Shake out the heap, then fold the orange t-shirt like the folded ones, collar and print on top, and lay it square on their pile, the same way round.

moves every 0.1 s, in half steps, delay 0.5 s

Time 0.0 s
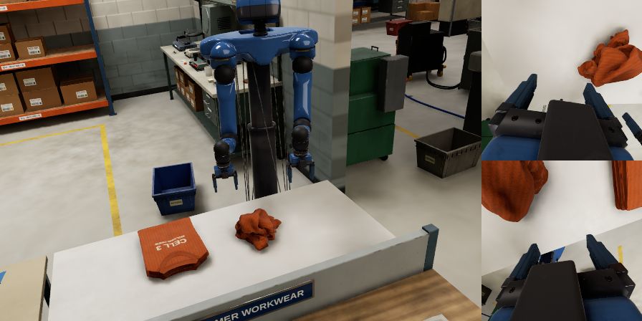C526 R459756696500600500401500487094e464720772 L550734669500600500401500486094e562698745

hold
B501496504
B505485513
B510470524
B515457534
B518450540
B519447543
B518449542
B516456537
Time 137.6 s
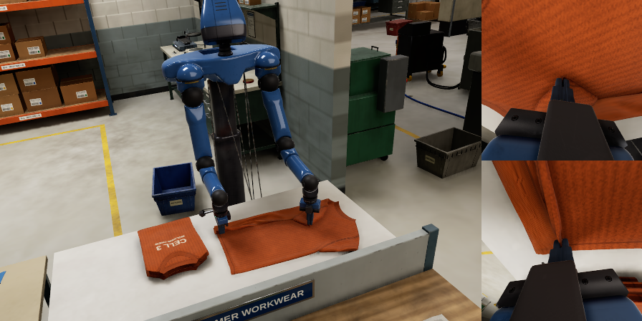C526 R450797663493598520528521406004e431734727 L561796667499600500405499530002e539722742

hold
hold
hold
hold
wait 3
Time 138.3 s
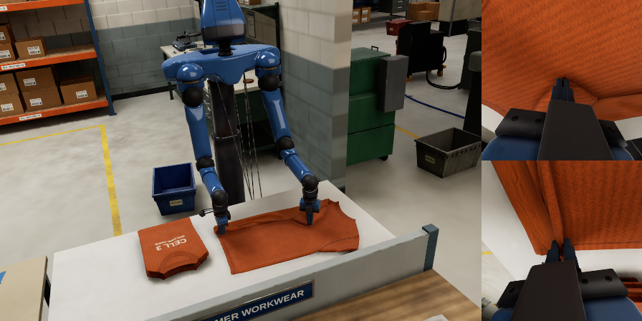C526 R450797663493598520528521406026e431734727 L561796667499600501405499530010e539722742

hold
R501500497 L500500500500500500504
R502498490
R505498482 L500496500497502499506
R507496477 L502488499495508498500
R508494474497500499500 L503480497494512496500
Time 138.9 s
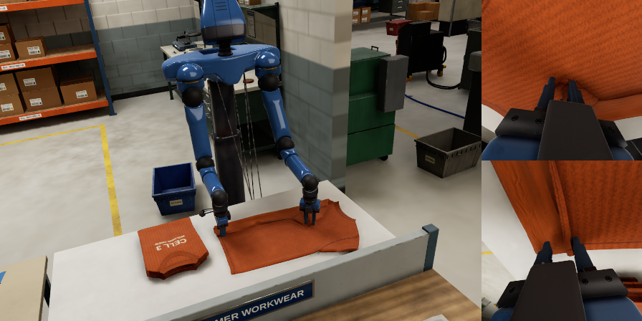C526 R450797663493598520528521406043e431734727 L561796667499600501405499530028e539722742

R509494472495500498500 L506472493493512494500
R509494470495500498500 L506466493493512494504
R509492470495500498500 L506466493494512496500
R509488470495500498500 L508466492494512496500
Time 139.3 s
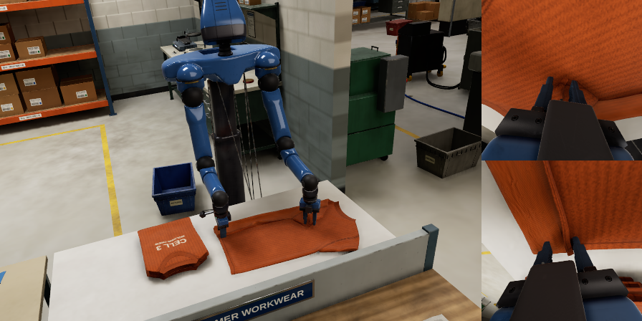C526 R451797659493598520528521406043e433733724 L561795667500600499406500533034e539723744

R509486470495500498500 L508466492494512496500
R508484468492500497500 L508466492494512496503
R506478469487500495500 L509466492494512496500
R507470471484500494503 L512464493494512496500
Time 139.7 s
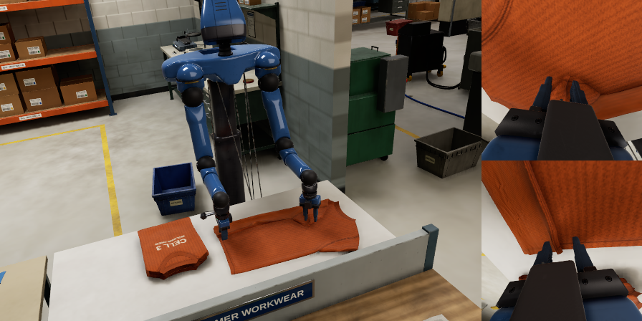C526 R453796653494598517528517406043e434731719 L562788665503600493409506541038e538724746

R505462472485500496500 L514464492492512497500
R504452470485500496500 L513464490491512495504
R504446470486500493500 L514462492493514494500
R503440472486500493500 L516460491494514496500
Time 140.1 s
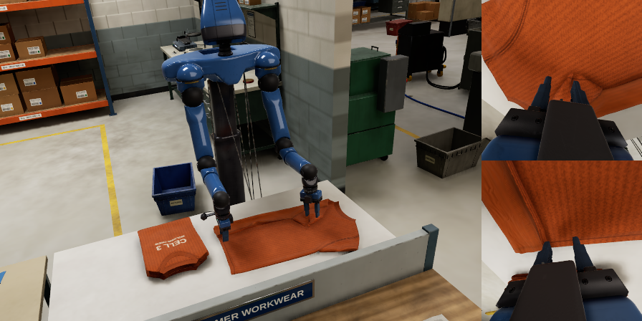C526 R455792646497599510528511405043e434729717 L564780663506599488414511549041e538725747

R501434471485500496500 L517460488494512496500
R499448478488500497500 L514470492494508496500
R500474491 L505486498497504499500
L500496500500502500503
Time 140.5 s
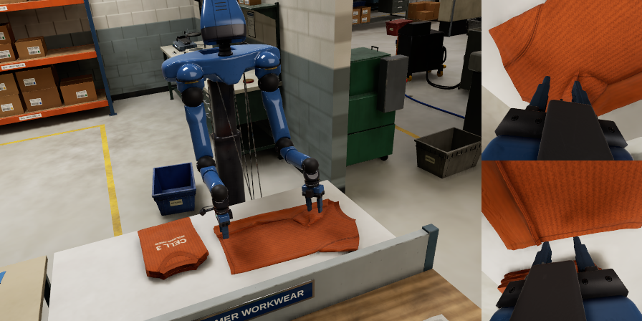C526 R456782639501600499529498404046e434730717 L567772662507598482419517557045e539725748

hold
hold
hold
R500500500
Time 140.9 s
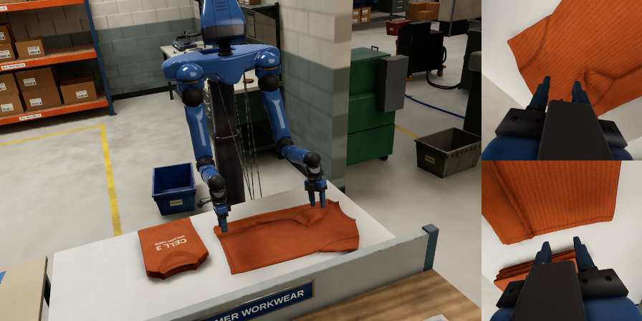C526 R456771635504599491528490405046e434729716 L570766660508597478424520561045e540725747

hold
hold
B502500500
B507500500
B513500500
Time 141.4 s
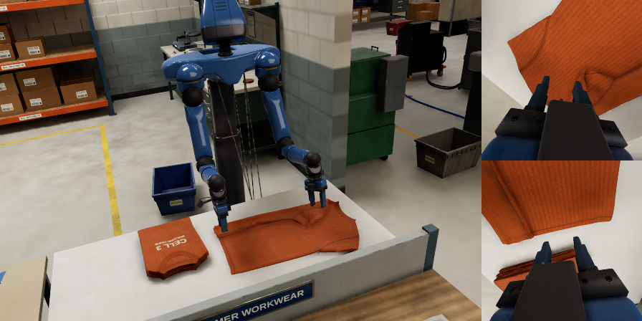C526 R456772635504599491528490405046e434729716 L570766660508597478424520562048e540725747

B519500499
B524499499
B528499499
B529499499
B528499499
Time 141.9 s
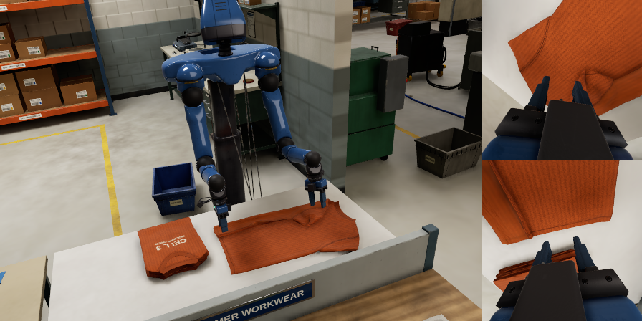C526 R457771633504599490528490405046e435729713 L570765659508597477424521562048e541725745

B525499499
B522499499
B516500499
B510500500
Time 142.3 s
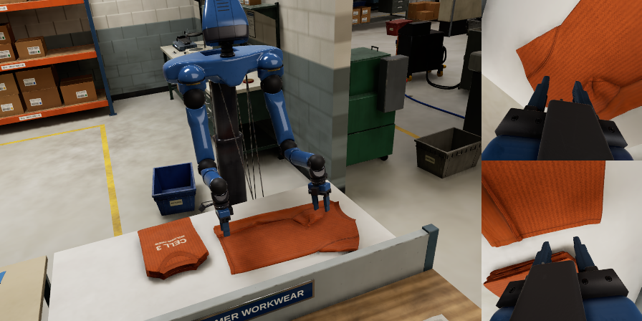C526 R460772623504599491528490405046e438729702 L573766647508597478424520562048e544725733

hold
hold
hold
hold
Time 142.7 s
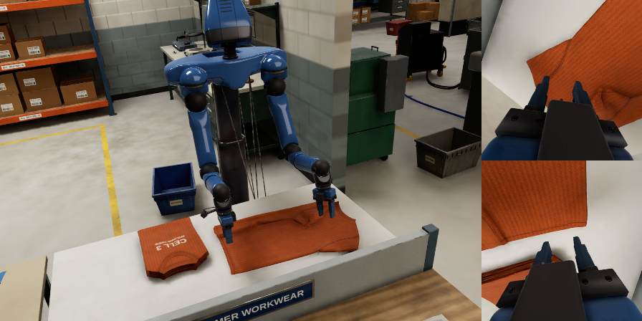C526 R463772612504600491528490404046e441729693 L576766637508597478424520562048e547725724

hold
hold
hold
R500498500 L500498500
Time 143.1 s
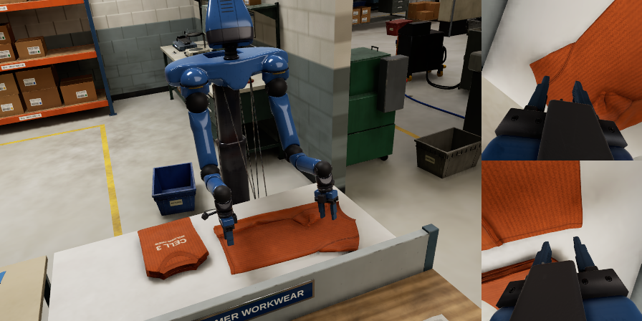C526 R463772611504600491528490404046e441729692 L577766635508597478424520562048e548725723

R499496503e501512497 L499496503e501512497
Re502522495 Le502522495
Re501528493 Le501526493
Re502528490 Le503526492
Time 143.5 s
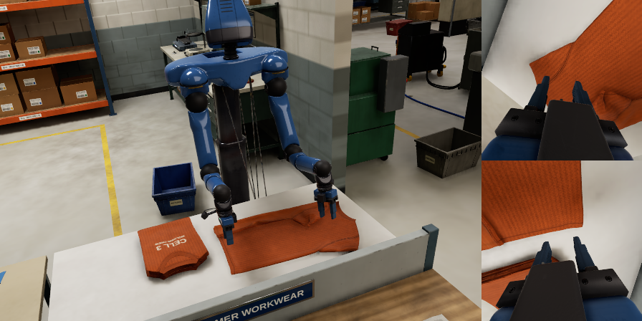C526 R463772611504599491528490404046e441729692 L577766635508597478424520562048e548725723

Re502530490 Le502530490
Re502532490 Le504530489
Re504530489 Le504530489
Re504526489 Le502526490
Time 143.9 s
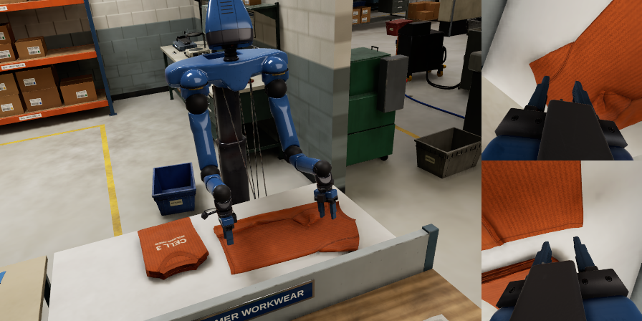C526 R463771611504599491528490405046e442733691 L577766636508597478424520562048e548729722

R500500500e502522490 Le503522492
Re501518493 L500500500e501516493
L500502500e500510496
hold
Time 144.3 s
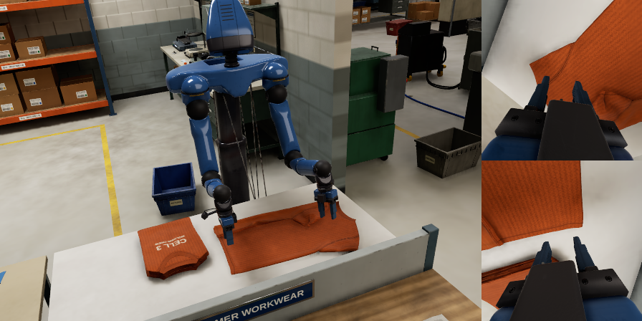C526 R463772611504599491528490405046e442740689 L577766635508597478424520562048e548735720

hold
R500500500 L502500499500502500500
R504502494503500501500 L508504494504512498500
R507504486 L517510488506524499500
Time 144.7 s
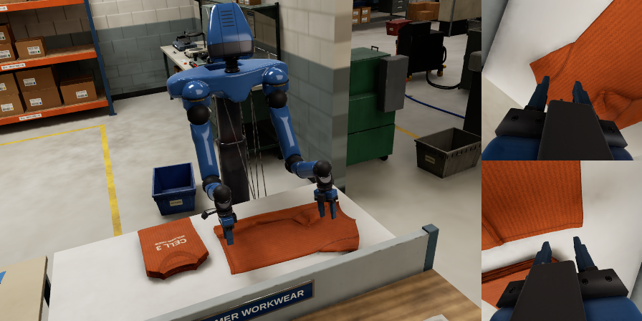C526 R463772611504599491528490405046e443744688 L577766635508597478424521562048e549739719

R510506483505500502500 L520512485506530499500
R510506483505500502500 L520510487505530498503
R508504483505500502500 L520508487507530497500
R507504486 L519510487508530499504
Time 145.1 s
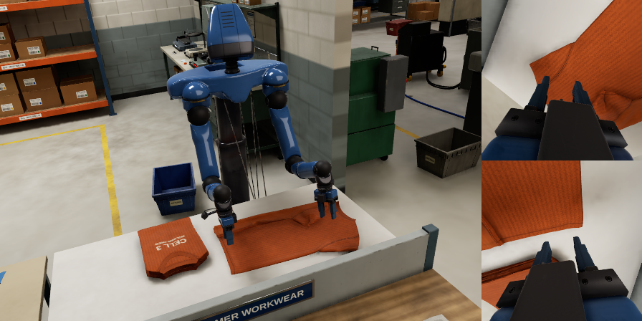C526 R463772611504600491528490404046e443743687 L577766635508597478426520564048e550738718

R508504483503500501500 L520508487506530499500
R508506483505500502500 L520510487505530498500
R510504483505500502500 L520510487507530497500
R511506484 L520510487507530497500
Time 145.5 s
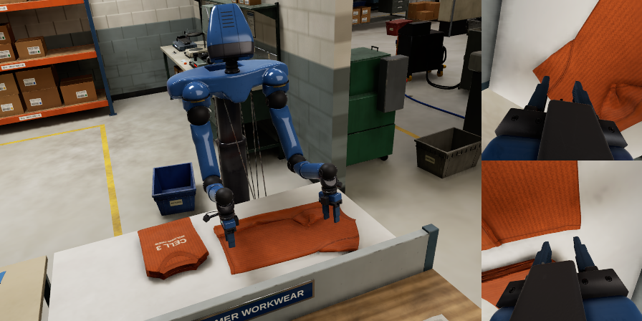C526 R466773607502600495528494404046e445740682 L582768632504598482442517579048e553734714

R508504483503500501500 L520508485505530498500
R508504483505500502500 L520508487506530499503
R510504483505500502500 L520508487507528497500
R509506485505500502500 L520510487507528497505
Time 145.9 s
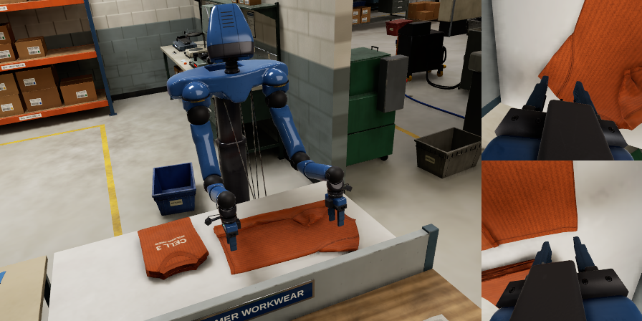C526 R467774603501600498528498404046e446736678 L586771629502599487462513592052e556728709

R508504483 L521510484505530498500
R508502483503500501500 L520508487505528498500
R505502491 L513504494504516498500
L504500498
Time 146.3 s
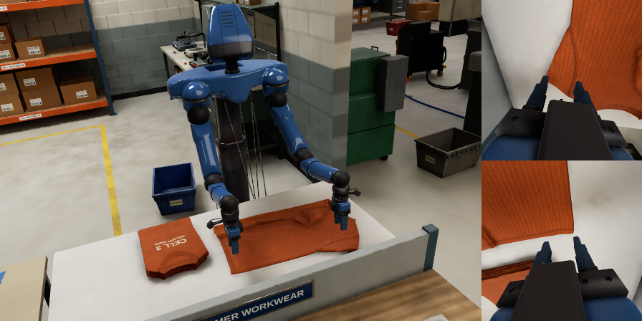C526 R469775599499600502528502404046e448732673 L591773626501600492484508598052e560721703

L498500501500500500500
L498498501
hold
hold
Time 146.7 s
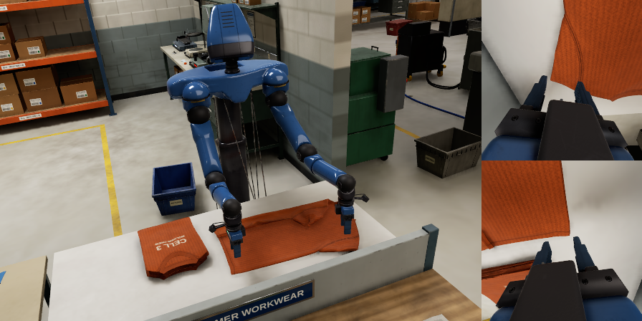C526 R471776596498600505528505404046e450727669 L595775623501600497505503600057e563712698

hold
hold
hold
R499498503 L497500503
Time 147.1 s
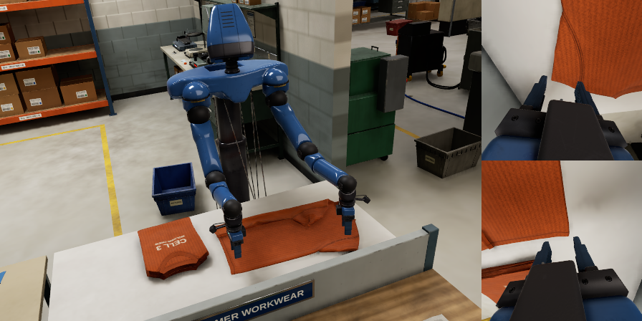C526 R471776596498600505528505404046e450728669 L595775623501600497506503600057e563711698

hold
R499500503 L499500503
hold
hold
hold
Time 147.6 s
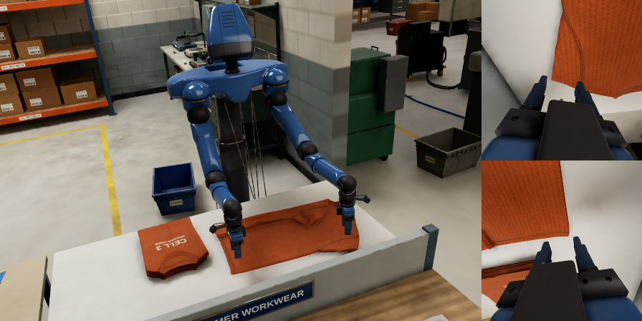C526 R471776596498600505528505404046e450728669 L595775623501600497506503600057e563712698

R500508500e501510497 L500508500e500510500
R500526500e501526497 L500526500e500526500
R500540500e500538500 L500540500e500538500
R500546500e500542500 L500546500e500540500
R500546500e500540500 L500546500e500538500
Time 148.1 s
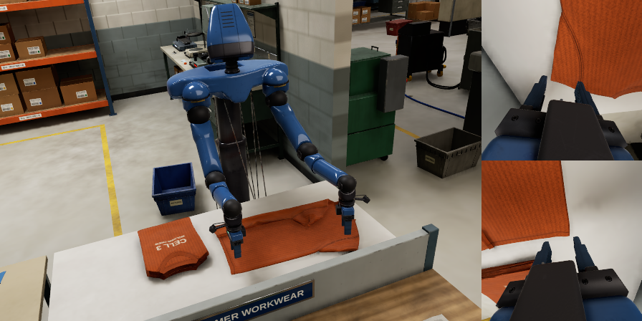C526 R471776596498600505528505404046e450728670 L595775623501600497506503600057e563712699

R500538500e500538500 L500538500e500538500
R498522501e501534497 L500522500e500536500
hold
hold
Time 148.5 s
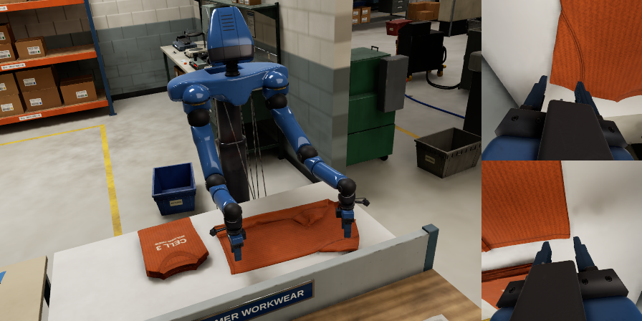C526 R471783596498600505528505404046e450735670 L595782623501600497506503600057e563719698

R501498502
hold
hold
R500504500 L500504500
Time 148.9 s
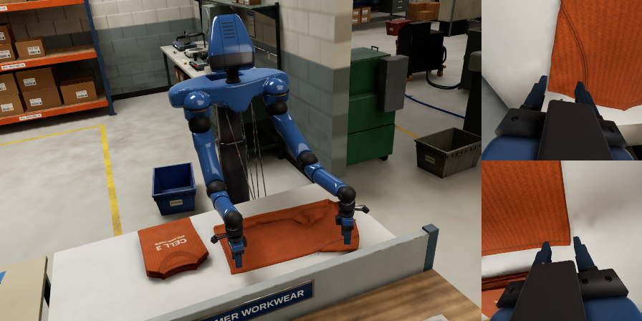C526 R471790596498600505528505404046e449742669 L595789623501600497506503600057e563726698

R500516500e500514500 L500516500e500516500
R500528500e502530499 L501528502e500532500
R500530500e500534500 L499532503e500536500
R500520500e500522500 L500520500e500524500
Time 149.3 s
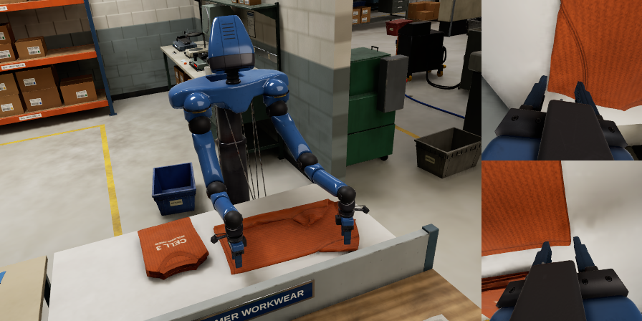C526 R471790596498600505528505404046e450742670 L595789623501600497506503600057e563726698

Re500508500 Le500510500
hold
hold
hold
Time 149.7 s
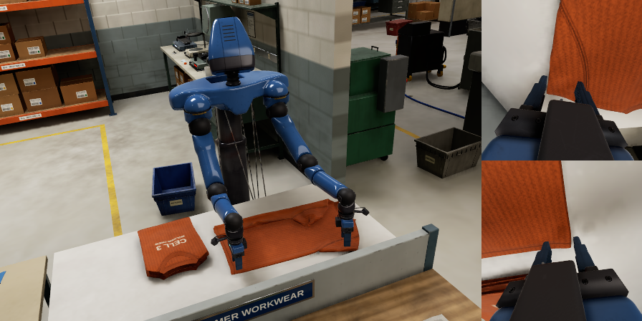C526 R471794596498600505528505404046e450747669 L595794623501600497506503600057e563731699

hold
R502506495503500501500 L502504490
R504512494 L503508486497502499497
R504516494503502501500 L502512490
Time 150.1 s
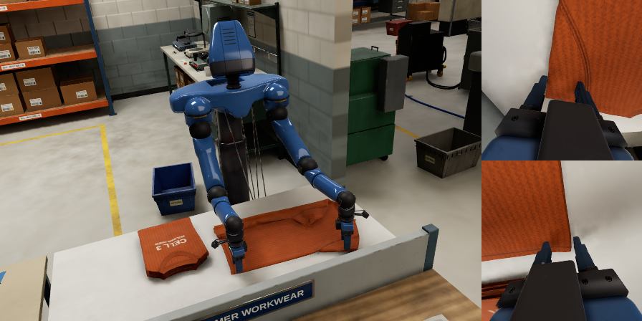C526 R471796596498600505528505404046e450748669 L595795623501600497506503600057e563732699

R501520497503502501500 L501518497497500499500
R500520500503502501500 L501516497496500500500
R499516503 L500514500
R500508500 L500506500497500499500
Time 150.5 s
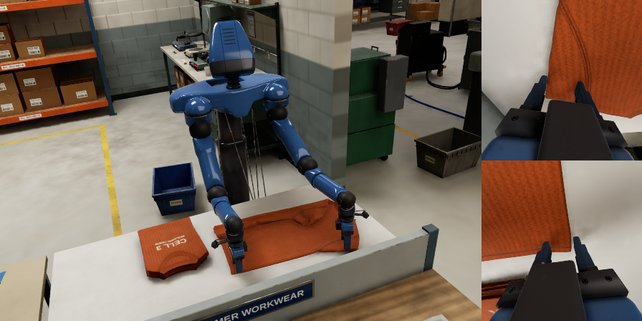C526 R471797596498600506528506404046e450746668 L595796622501600497506503600057e563730697

hold
R498508501503500501500
hold
R498508501503500501492 L501502497500500500490
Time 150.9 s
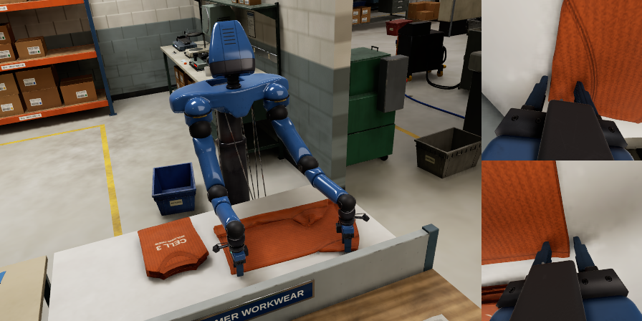C526 R472801595497600508527508404045e450745667 L595799621502600494507506600054e563730697

hold
R500508500501500502500
hold
R500508504
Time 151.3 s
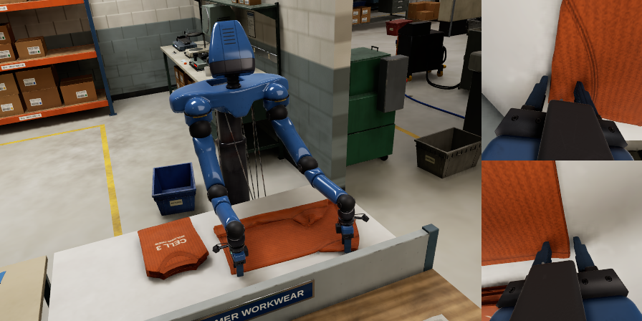C526 R472801595497600508527508404045e450745667 L595800621502600493507507600054e563731698

hold
R500508504503500501490 L500502500500500500490
R498508505503500501490
L500500500
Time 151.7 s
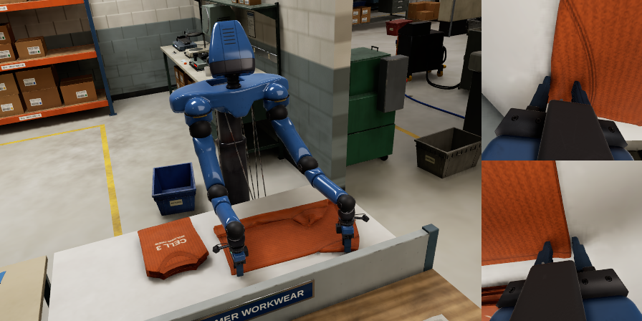C526 R472801595497600507527508404037e451745667 L595800621502600493507507600044e563731698

hold
R498508505503500501493 L501500502500500500490
R499506507 L499500503500500500490
R497506508503500501490 L499500503500500500492
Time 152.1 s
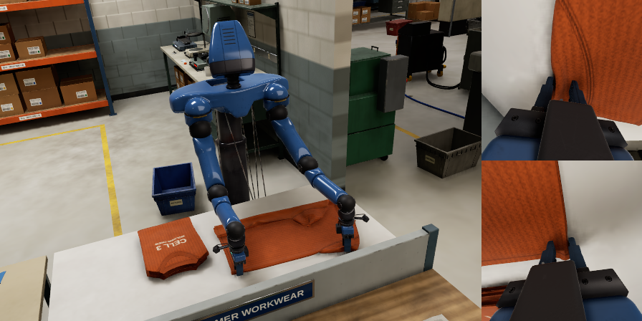C526 R472801594497600507526508404028e451745667 L595800621502600493507506600034e563731698

R497506508503500501490 L500500504
R497506508503500501491 L500500504500500500492
R497506508 L500502504
R497506508500500500495 L501500506
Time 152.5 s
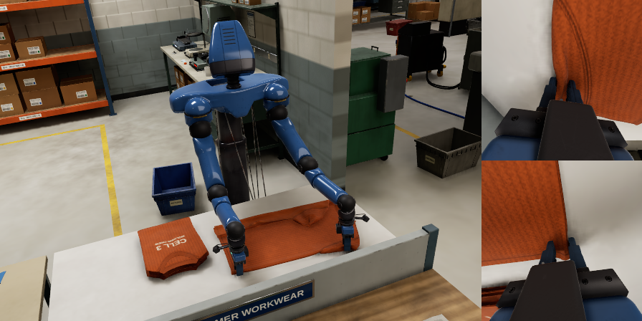C526 R472801595497600507526507404026e450745667 L595800621502600493507506600024e563731698

R497506508500500500495 L501500508
R497506508 L501502508
R498506510 L501500506
R497506508 L501500506
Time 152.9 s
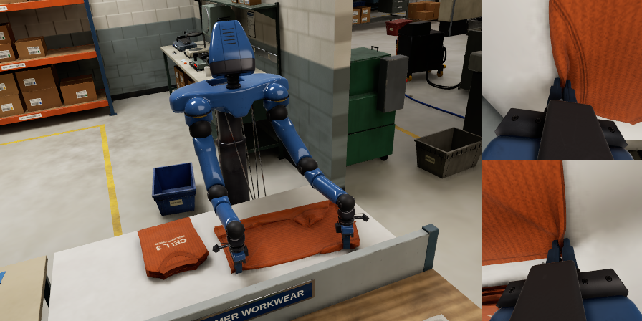C526 R471801596497600508526509404009e450746668 L595800622502600493507507600008e563733699

hold
hold
hold
hold
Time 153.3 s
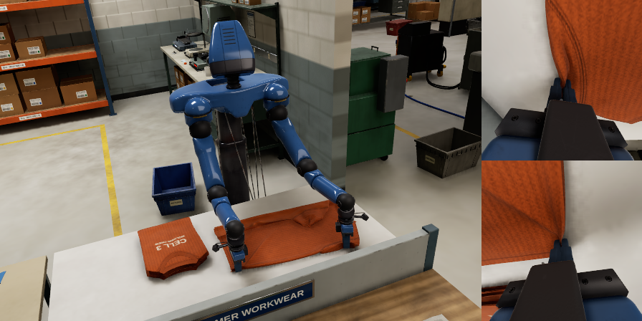C526 R471801597497600508526508404003e450747669 L596800624502600493507507600008e562736701

hold
L499500498
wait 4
R498494505495498498500 L499486507496494500500
R496480511489498496500 L496470515490490498500
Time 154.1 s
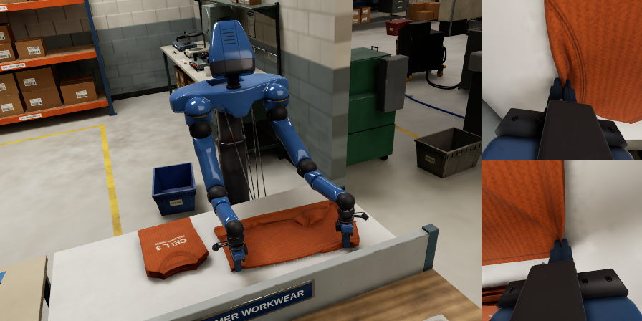C526 R471801598497600508526508404003e450748669 L596800624502600493507507600008e562736701

R497472512487498495500 L494464520488488497500
R497470512485498496500 L493464523488488497500
R497474512485498496500 L493466525488488497500
R497478512487500495500 L493470525488488499500
R495480513487500495500 L493472525488488499500
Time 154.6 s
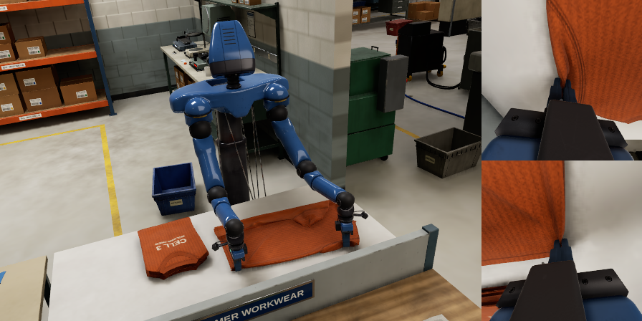C526 R471799598499600504527504404003e449751672 L595797626503599490503510599008e561742705

R494480516487500495500 L492472526488488499500
R494480520487500495500 L491472528489486500500
R494480520485500496500 L491474530487486501500
R494486522485500496500 L492480532487488499500
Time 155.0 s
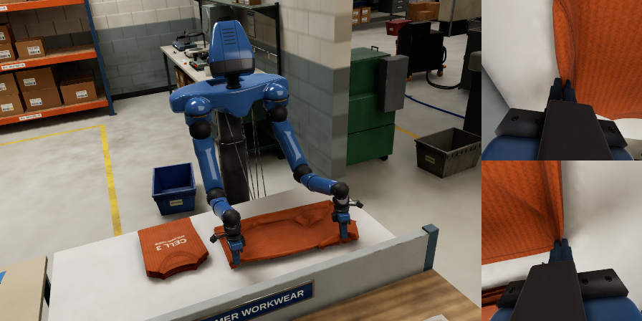C526 R470793601502600493528492404003e447757679 L594789631507598481494520598008e558751713

R494490522487500495500 L492486532488488499500
R493494523487500495500 L491492534489488500500
R491498524487500495500 L489496535487488501500
R492500526487500495500 L488498538487488501500
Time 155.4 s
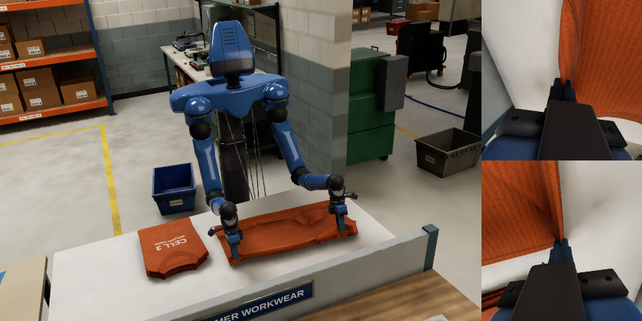C526 R469789605506598482528481406003e444763686 L592783637510596472484529594007e555758720

R494498527487500495500 L489498540487490499500
R494500527487500495500 L488498538487490499500
R493500525487500495500 L488500538487488501500
R492502526489500496500 L490502537487488501500
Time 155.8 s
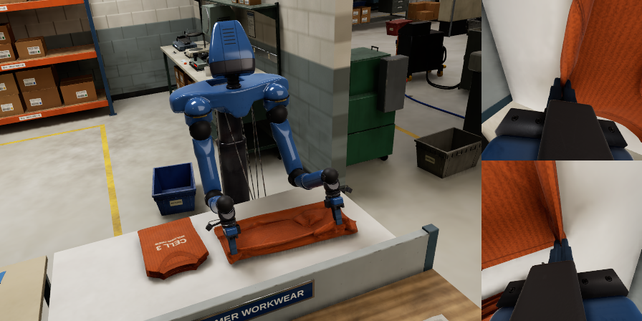C526 R467788610510595472527470408003e442768695 L590781644513593464476538589007e552764729

R492506526489500496500 L491506534488490503500
R493510525488500497500 L491514534488490503500
R493512525488500497500 L489518535488490503500
R493514523489500496500 L488522533487490501500
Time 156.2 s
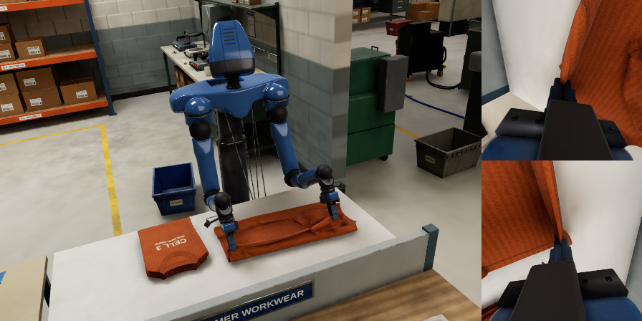C526 R466788616514592462525460412003e439772705 L587781653516589456468547583007e547770740

R492514521489500496500 L490522531489490500500
R492516521489500496500 L491524530490490502500
R494518520492500497500 L491522530491492504500
R494520520494500496500 L493524529493494503500
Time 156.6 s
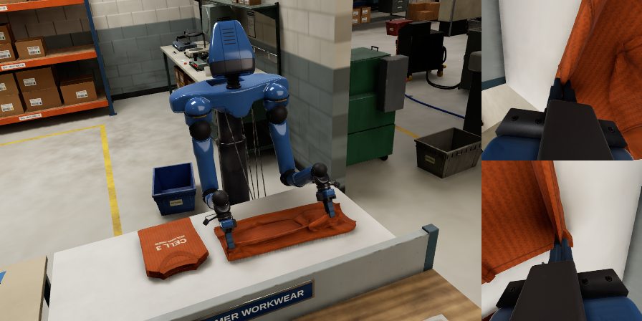C526 R464790621516588455524452416003e435775716 L585783661518584450461553575007e542774751

R495520518495500498500 L494524527492494501500
R496512511496500500500 L496516515
L498504505498498501500
hold
